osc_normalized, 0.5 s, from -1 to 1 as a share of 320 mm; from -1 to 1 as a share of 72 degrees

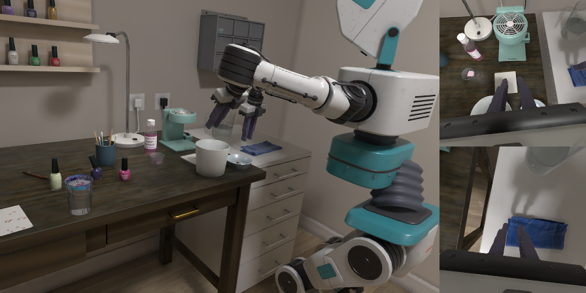R 580 26 42, 18 -8 -98, 7 -99 9, 26. L 503 299 148, 54 2 -84, 10 -99 5, 26. Camera -372 1031 438, 71 -63 -31, -64 -76 10

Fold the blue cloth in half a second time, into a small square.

[-0.001, 0.003, 0.000, 0.000, 0.000, 0.000, 0.59, -0.021, 0.043, 0.016, 0.032, -0.026, -0.048, 0.60]
